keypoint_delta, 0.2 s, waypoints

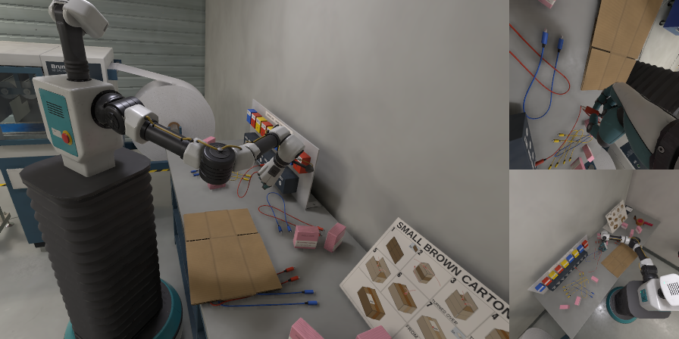R 107 580 1012, -15 60 79, -49 65 -58, 0, tips 18 36 105, 19 57 107, 7 43 64, -9 41 58, -20 38 54. Base. Camera 764, 4 47 88, 100 -9 0

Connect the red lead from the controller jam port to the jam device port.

R513482537513500502518509495t504525483i506474479m500500500r500500499l501500501 B500500500
